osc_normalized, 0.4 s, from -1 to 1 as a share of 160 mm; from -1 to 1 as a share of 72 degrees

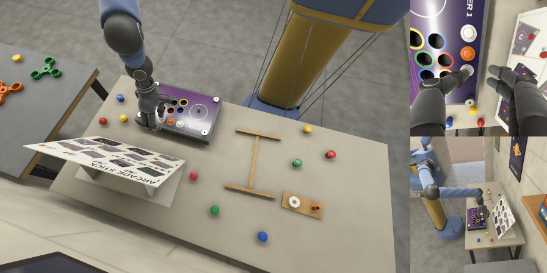R 717 -513 94, 12 2 -99, 98 14 12, 38, tips 0 -32 177, 15 30 178, -15 29 178. Base. Camera 971 -183 765, -36 -17 -92, -40 92 -1

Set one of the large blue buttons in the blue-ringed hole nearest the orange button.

[-0.092, -0.292, 0.081, -0.006, 0.017, 0.000, 0.47, 0.000, 0.013, -0.007, 0.000, 0.000, 0.000, 0.000, 0.000, 0.000, 0.000, 0.000, -0.001]
